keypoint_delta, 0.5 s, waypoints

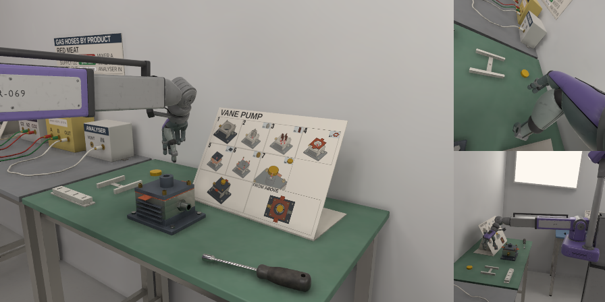R -179 290 1098, 0 100 -1, -36 1 93, 78, tips 15 1 122, 24 94 122, 6 94 123, -9 31 78, -18 32 70. Base. Camera 1235, 0 25 97, 100 1 0

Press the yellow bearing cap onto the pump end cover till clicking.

R445541610490501513512500491t500507500i500492501m500491500r500500499l500500500 B500500500
